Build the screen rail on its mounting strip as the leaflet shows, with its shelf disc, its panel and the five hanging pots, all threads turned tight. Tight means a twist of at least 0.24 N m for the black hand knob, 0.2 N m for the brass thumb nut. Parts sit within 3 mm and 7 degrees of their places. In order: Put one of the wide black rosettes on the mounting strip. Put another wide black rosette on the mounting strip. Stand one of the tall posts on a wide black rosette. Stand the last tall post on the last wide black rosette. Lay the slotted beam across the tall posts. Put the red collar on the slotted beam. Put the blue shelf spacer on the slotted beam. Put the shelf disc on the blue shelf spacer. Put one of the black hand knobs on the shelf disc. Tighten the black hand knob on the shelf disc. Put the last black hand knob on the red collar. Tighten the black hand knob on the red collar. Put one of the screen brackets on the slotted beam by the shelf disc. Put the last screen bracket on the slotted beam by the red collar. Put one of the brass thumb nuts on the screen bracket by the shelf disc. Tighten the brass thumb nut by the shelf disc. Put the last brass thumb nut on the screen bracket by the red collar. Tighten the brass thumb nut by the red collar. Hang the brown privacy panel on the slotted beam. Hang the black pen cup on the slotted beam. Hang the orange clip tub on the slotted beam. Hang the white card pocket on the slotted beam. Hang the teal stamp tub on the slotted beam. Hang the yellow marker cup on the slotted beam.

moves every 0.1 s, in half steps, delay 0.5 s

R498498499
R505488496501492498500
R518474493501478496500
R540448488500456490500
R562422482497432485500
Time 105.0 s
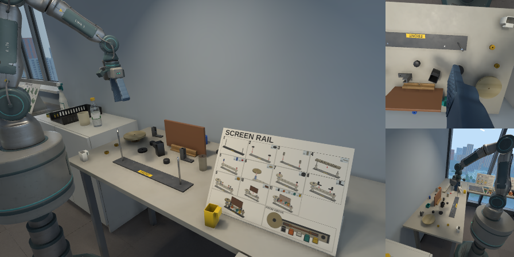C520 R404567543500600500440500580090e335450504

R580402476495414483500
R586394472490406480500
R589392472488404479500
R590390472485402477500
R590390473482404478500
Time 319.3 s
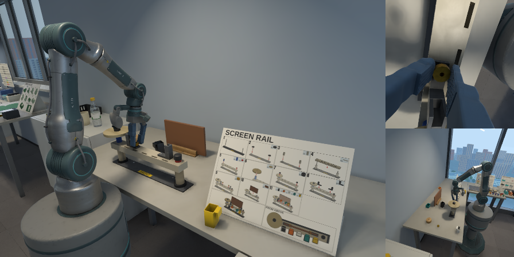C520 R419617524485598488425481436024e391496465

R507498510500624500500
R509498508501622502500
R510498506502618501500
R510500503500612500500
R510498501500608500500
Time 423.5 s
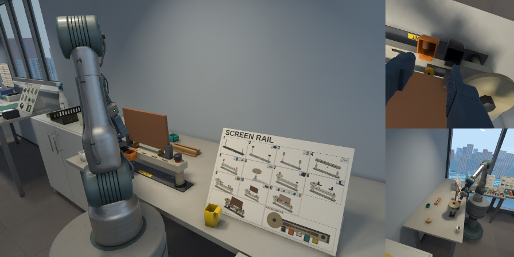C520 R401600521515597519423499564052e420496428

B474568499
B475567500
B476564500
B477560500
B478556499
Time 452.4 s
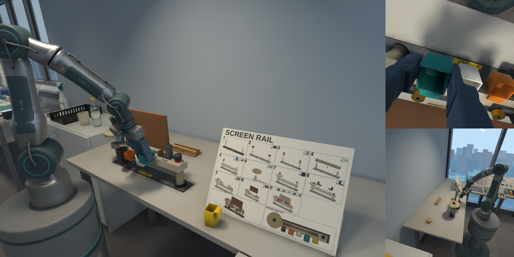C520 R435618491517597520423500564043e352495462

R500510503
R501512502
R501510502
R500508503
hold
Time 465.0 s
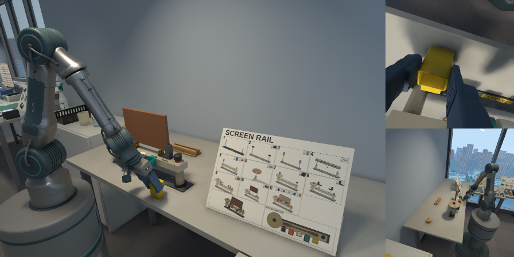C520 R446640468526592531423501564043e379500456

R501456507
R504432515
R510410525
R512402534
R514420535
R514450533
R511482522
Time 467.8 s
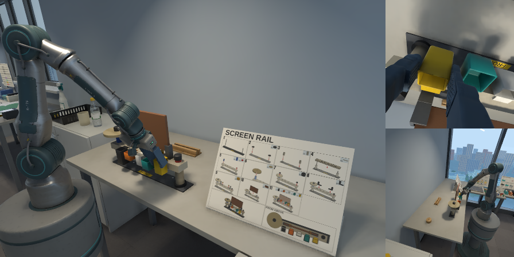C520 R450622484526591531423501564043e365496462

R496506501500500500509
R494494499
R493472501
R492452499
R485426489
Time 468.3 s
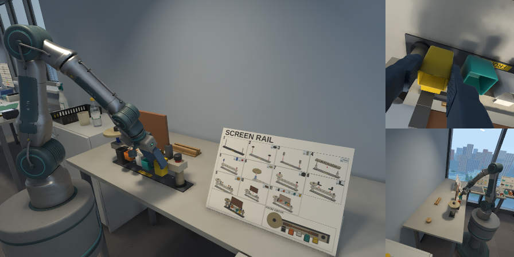C520 R450623484526591531423501564043e366496462

R475408474500500500538
R464394457
R458394452
R464416460
R475444474
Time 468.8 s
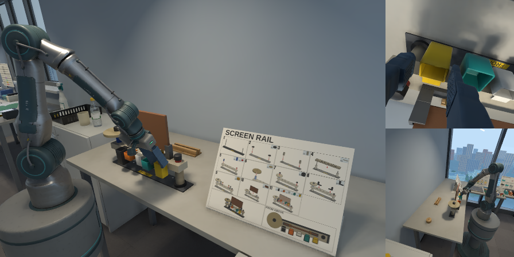C520 R449620484527591531423501564052e362496462

R488474486
hold
R499498498
hold
hold
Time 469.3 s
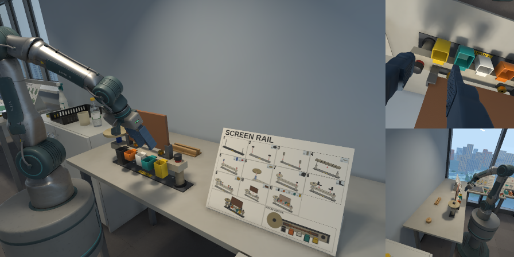C520 R441595474527591531423501564058e339495463

hold
hold
hold
hold
hold
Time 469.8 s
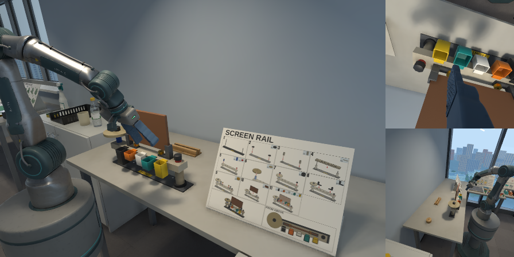C520 R440592473526591531423500564090e336496463

hold
hold
hold
hold
hold
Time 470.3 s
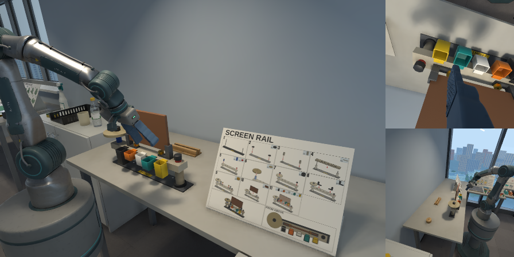C520 R440592473526591531423500564090e336496463

hold
hold
hold
hold
hold
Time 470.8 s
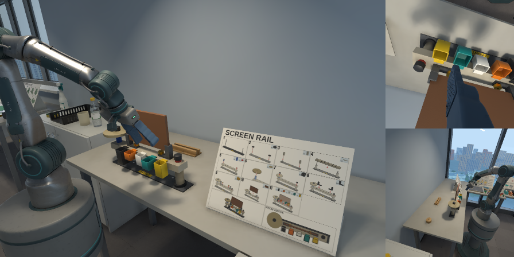C520 R440592473526591531423500564090e336496463

done
